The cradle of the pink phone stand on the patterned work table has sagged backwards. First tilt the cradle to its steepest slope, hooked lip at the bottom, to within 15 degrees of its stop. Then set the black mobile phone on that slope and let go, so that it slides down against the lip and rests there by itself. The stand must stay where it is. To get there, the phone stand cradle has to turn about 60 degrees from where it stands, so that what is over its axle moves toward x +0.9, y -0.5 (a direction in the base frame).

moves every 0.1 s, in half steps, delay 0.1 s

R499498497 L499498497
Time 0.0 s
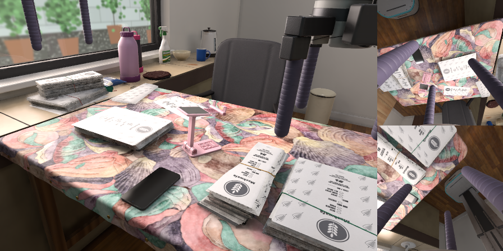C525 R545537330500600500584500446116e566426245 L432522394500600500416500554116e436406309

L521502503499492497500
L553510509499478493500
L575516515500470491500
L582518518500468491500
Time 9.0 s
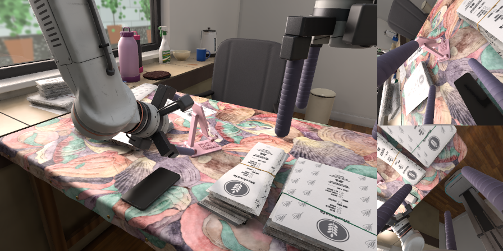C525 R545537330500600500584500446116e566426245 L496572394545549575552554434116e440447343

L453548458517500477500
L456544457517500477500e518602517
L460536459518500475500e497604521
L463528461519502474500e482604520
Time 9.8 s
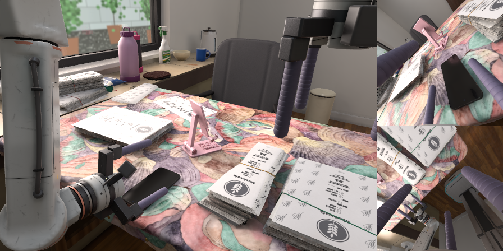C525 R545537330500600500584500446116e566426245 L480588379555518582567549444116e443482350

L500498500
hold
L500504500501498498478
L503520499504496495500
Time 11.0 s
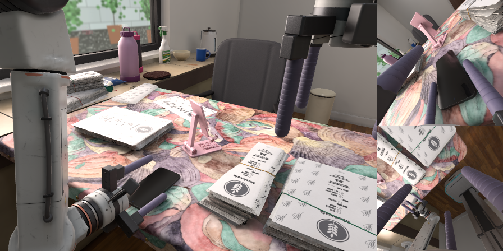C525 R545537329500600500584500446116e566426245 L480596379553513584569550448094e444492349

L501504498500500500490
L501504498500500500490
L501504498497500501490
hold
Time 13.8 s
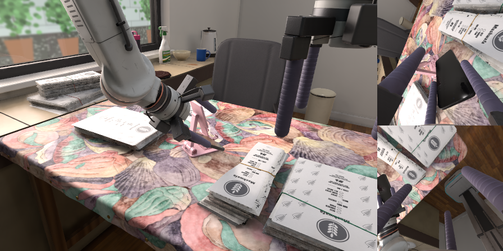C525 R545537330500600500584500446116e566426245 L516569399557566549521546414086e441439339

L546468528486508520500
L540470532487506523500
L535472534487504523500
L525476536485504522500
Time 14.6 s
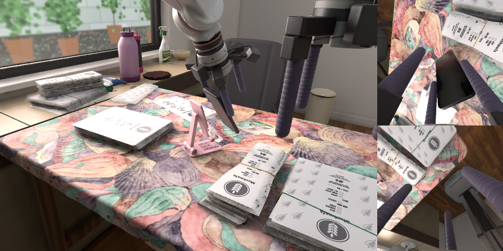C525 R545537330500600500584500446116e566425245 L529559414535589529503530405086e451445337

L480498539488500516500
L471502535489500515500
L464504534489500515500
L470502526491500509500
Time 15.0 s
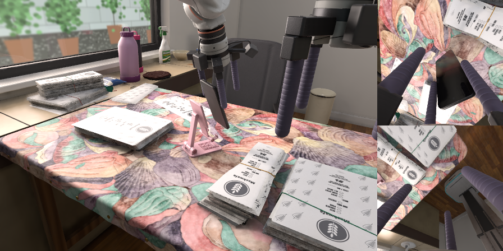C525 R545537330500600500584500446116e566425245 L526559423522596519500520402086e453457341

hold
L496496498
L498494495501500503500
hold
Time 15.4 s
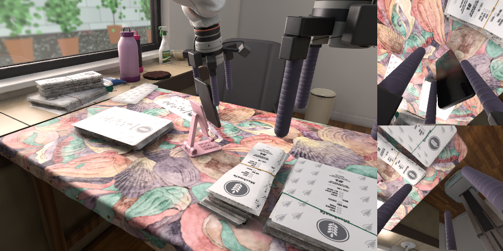C525 R545537330500600500584500446116e566425245 L522560427519597515499516401086e453464343

hold
hold
hold
L498496495
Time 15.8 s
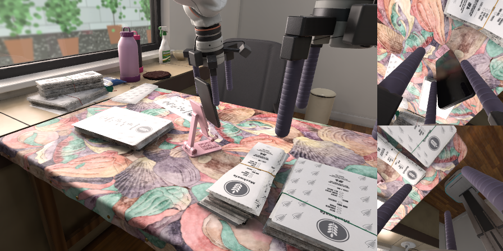C525 R545537330500600500584500446116e566425245 L522560427518597515499516401086e454465343

L499494493
hold
hold
hold
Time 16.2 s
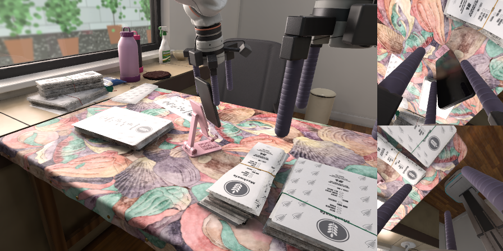C525 R545537330500600500584500446116e566425245 L522560427518597516499516401086e454464343

L487514505
L478528514498500499500
L480534515
L487528509
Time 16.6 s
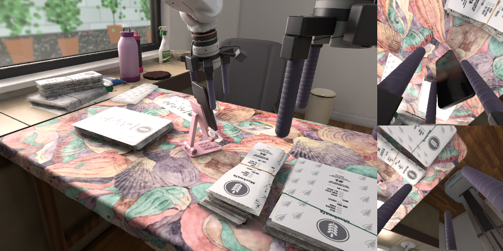C525 R545537330500600500584500446116e566425245 L520564429518597515499515401086e453468344

L493520501
L497512496502500501500
hold
L497498496
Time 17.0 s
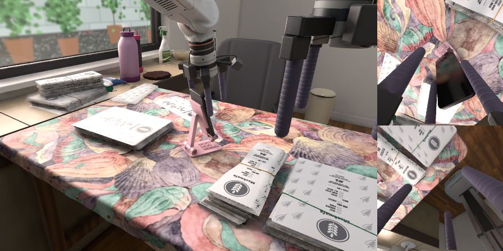C525 R545537330500600500584500446116e566425245 L519569431518597515499515401086e453474345

hold
hold
L498496495500500500530
hold
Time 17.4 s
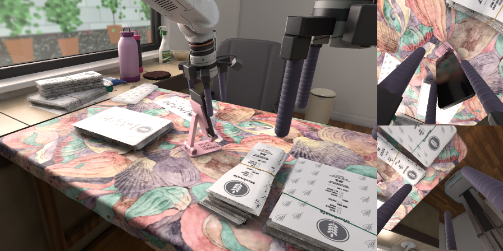C525 R545537330500600500584500446116e566425245 L519570431518597515499515401086e453474345

hold
hold
hold
hold
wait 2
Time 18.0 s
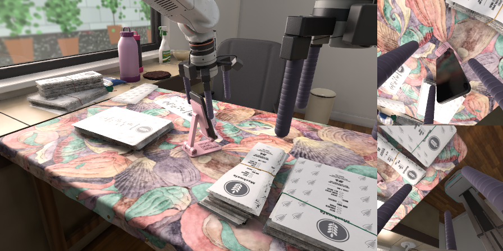C525 R545537330500600500584500446116e566425245 L519569431518597515499515401116e453474345

L496462494
L496424494
L495400496
L492400489
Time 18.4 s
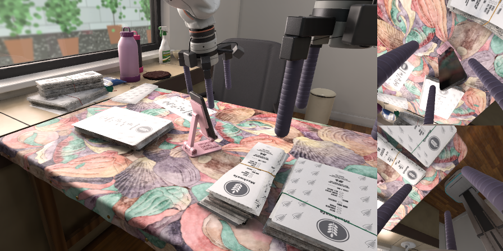C525 R545537330500600500584500446116e566425245 L519559431518597515499515401116e452468344

L484406477
L477420465e470424488
L468450454
L463480447
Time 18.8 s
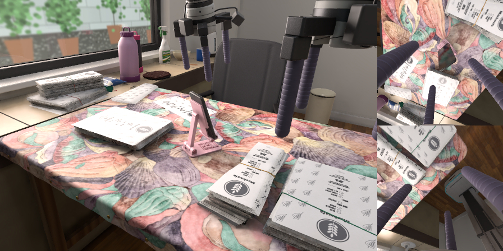C525 R545537330500600500584500446116e566426245 L515540426518597515499516401116e447449341

L463498443
L474500461
L490498484
hold
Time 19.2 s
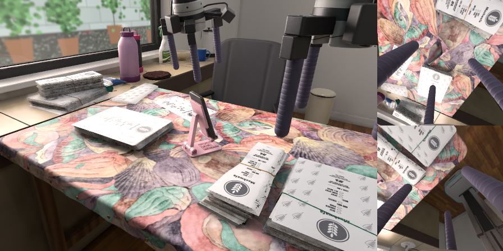C525 R545537329500600500584500446116e566426245 L508539416518597515499516401116e441435337

hold
hold
hold
hold
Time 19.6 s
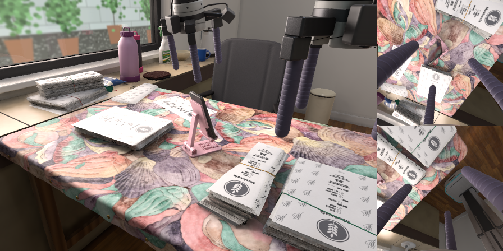C525 R545537330500600500584500446116e566426245 L508540417518597515499515401116e441435337

hold
hold
hold
hold
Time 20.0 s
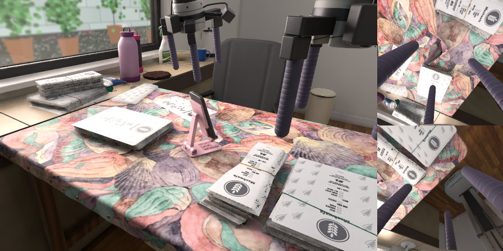C525 R545537330500600500584500446116e566426245 L508540417518597515499515401116e441435337

hold
hold
hold
hold
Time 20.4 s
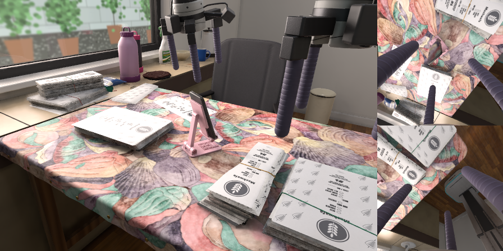C525 R545537330500600500584500446116e566426245 L508540417518597515499515401116e441435337

done
